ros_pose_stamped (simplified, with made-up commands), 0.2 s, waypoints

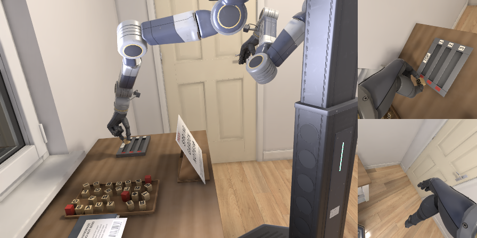R 422 -165 335, 0 0 -100, 100 0 0, 96, tips 15 -12 123, 21 106 124, 4 106 125, -13 107 122, -28 104 102. L 497 492 90, -28 -14 -95, -77 -56 31, 7, tips 15 -31 124, 15 -61 125, 7 -45 62, -10 -42 56, -22 -42 51. Base. Camera -587 724 550, 85 -40 -34, -46 -88 -10
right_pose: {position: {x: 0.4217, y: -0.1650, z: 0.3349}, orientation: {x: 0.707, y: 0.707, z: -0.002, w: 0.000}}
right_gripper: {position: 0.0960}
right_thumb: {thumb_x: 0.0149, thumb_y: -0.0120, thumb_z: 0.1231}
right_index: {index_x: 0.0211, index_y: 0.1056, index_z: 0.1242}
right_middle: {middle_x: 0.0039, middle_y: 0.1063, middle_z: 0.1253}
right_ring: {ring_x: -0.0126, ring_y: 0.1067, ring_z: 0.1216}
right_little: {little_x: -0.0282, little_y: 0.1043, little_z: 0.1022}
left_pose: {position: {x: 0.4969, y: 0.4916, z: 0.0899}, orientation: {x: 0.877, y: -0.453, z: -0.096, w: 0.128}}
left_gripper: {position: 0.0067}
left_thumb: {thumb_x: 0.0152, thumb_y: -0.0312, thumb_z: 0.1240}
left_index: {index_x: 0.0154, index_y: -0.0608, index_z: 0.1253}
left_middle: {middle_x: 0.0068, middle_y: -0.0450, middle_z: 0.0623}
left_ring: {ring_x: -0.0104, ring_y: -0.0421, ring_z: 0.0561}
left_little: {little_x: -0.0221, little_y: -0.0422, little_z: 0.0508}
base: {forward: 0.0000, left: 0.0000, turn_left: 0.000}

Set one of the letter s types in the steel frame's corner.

right_pose: {position: {x: 0.4229, y: -0.1651, z: 0.3343}, orientation: {x: 0.707, y: 0.707, z: -0.001, w: 0.000}}
left_pose: {position: {x: 0.5897, y: 0.4508, z: 0.0892}, orientation: {x: 0.951, y: -0.309, z: -0.004, w: -0.018}}
left_gripper: {position: 0.0000}
left_thumb: {thumb_x: 0.0169, thumb_y: -0.0459, thumb_z: 0.1195}
left_index: {index_x: 0.0181, index_y: -0.0460, index_z: 0.1204}
left_middle: {middle_x: 0.0067, middle_y: -0.0450, middle_z: 0.0622}
left_ring: {ring_x: -0.0101, ring_y: -0.0420, ring_z: 0.0564}
left_little: {little_x: -0.0213, little_y: -0.0410, little_z: 0.0520}
base: {forward: -0.0005, left: 0.0000, turn_left: 0.001}
